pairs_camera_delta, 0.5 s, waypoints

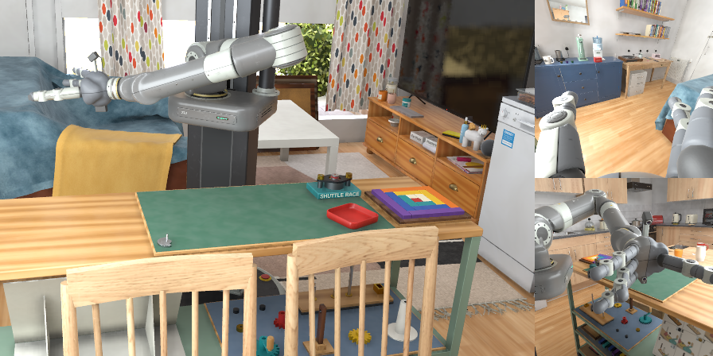R -601 -251 1804, -98 -2 21, 20 -34 92, 152, tips 0 -92 176, 30 123 158, 0 90 178, -30 123 158. Base. Camera 1494, 6 -94 -35

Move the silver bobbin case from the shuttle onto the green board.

position x=-6 y=+2 z=+0 rotation rx=+0.1 ry=+0.1 rz=-0.2 grip=-32 thumb thumb_x=+0 thumb_y=+18 thumb_z=+0 index index_x=+0 index_y=+2 index_z=-1 middle middle_x=+0 middle_y=-23 middle_z=+0 ring ring_x=+0 ring_y=+2 ring_z=-1 | base forward=+0 left=+0 turn_left=+0.0
